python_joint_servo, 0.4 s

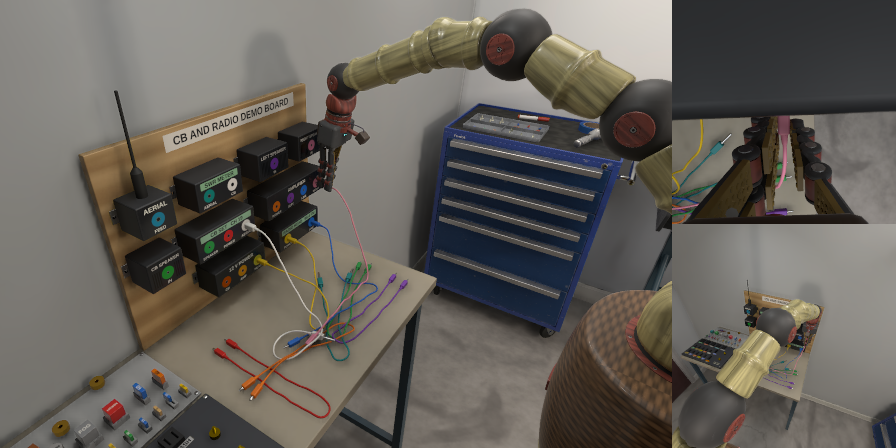R joints 6 50 9 53 3 57 -14, 866 -79 225, 18 2 -98, 10 -99 0, 10. Torso joints 325. Camera 158 736 743, 55 -66 -52, -77 -64 1
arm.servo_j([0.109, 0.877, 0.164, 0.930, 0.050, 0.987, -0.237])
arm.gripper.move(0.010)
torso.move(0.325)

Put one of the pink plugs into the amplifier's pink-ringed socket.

arm.servo_j([0.105, 0.930, 0.141, 0.865, 0.056, 0.994, -0.238])
arm.gripper.move(0.000)
